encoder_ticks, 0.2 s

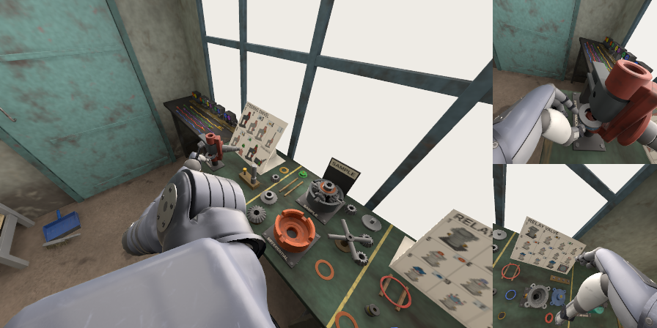R joints 106 47 -72 115 78 -98 65, 500 -167 473, 0 0 -100, 100 0 0, 96, tips 15 -12 123, 21 106 124, 4 106 125, -13 107 122, -28 104 102. L joints -39 22 62 89 10 -35 104, 133 800 95, 65 41 -64, 54 -84 0, 11, tips 15 -28 124, 15 -64 125, 6 -44 74, -10 -40 66, -21 -39 60. Torso joints 730. Base. Head 68 43. Camera 81 77 694, 28 68 -68, 93 -38 0
3252,2579,1225,3352,2932,937,2787,96,15,-12,123,21,106,124,4,106,125,-13,107,122,-28,104,102,1607,2300,2750,3065,2161,1649,3228,11,15,-28,124,15,-64,125,6,-44,74,-10,-40,66,-21,-39,60,730,0,0,2048,2821,2536

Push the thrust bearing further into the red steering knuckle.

3252,2579,1225,3352,2932,937,2786,96,15,-12,123,21,106,124,4,106,125,-13,107,122,-28,104,102,1620,2311,2747,3055,2156,1642,3227,11,15,-28,124,15,-66,125,6,-44,74,-10,-40,66,-21,-39,59,730,0,0,2048,2820,2536
